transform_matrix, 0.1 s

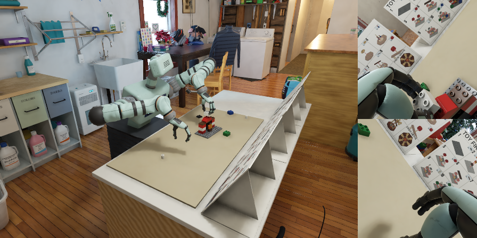R 539 -261 901, 0 0 -100, 98 20 0, 48, tips 13 9 104, 20 69 105, 5 70 105. L 531 34 936, 0 -1 -100, -99 15 -1, 25, tips 13 -20 104, 19 -58 105, 5 -58 105. Base. Camera 1092 -1085 1459, -52 75 -41, 83 56 -2
right matrix: -0.201 0.980 0.002 0.539 0.980 0.201 0.000 -0.261 0.000 0.002 -1.000 0.901; gripper: 0.048; thumb: 0.013 0.009 0.104; index: 0.020 0.069 0.105; middle: 0.005 0.070 0.105
left matrix: -0.145 -0.989 0.003 0.531 -0.989 0.145 -0.014 0.034 0.013 -0.005 -1.000 0.936; gripper: 0.025; thumb: 0.013 -0.020 0.104; index: 0.019 -0.058 0.105; middle: 0.005 -0.058 0.105
base: 0.000 0.000 0.000

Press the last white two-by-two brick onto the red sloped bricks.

right matrix: -0.200 0.980 0.002 0.540 0.980 0.200 0.000 -0.261 0.000 0.002 -1.000 0.901; thumb: 0.013 0.010 0.104; index: 0.020 0.070 0.105
left matrix: -0.144 -0.990 -0.006 0.529 -0.989 0.144 -0.008 0.035 0.009 0.005 -1.000 0.929; gripper: 0.010; thumb: 0.016 -0.051 0.092; index: 0.018 -0.041 0.100; middle: 0.005 -0.042 0.099
